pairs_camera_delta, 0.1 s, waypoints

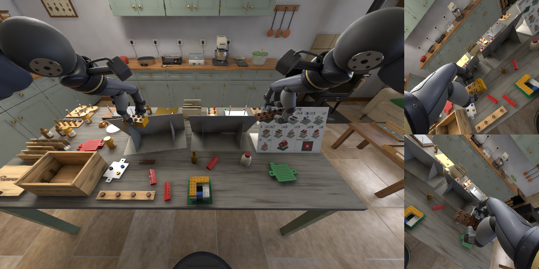R 205 -54 395, 0 74 68, -14 -67 73, 16, tips 17 25 107, 17 67 108, 6 45 62, -10 43 56, -22 42 51. L -198 -50 402, 0 73 69, -18 68 -71, 25, tips 14 -26 124, 23 -66 125, 6 -66 125, -10 -43 56, -22 -41 51. Base. Head 0 43. Camera 710, 0 -73 -68

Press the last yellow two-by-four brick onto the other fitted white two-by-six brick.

R: position x=+0 y=+0 z=+0 grip=-15 thumb thumb_x=+0 thumb_y=+9 thumb_z=-4 index index_x=+2 index_y=-11 index_z=-5 middle middle_x=+0 middle_y=+0 middle_z=+0 ring ring_x=+0 ring_y=-1 ring_z=+0 little little_x=+0 little_y=+0 little_z=+0 | L: position x=+46 y=+52 z=+41 rotation rx=-0.1 ry=+10.5 rz=+10.0 grip=-14 thumb thumb_x=+3 thumb_y=-34 thumb_z=-13 index index_x=-1 index_y=+17 index_z=-5 middle middle_x=+0 middle_y=+15 middle_z=-6 ring ring_x=+0 ring_y=+0 ring_z=+0 little little_x=+1 little_y=+1 little_z=+0 | base forward=+0 left=+0 turn_left=-0.1 | head pan=+0.1 tilt=+0.0
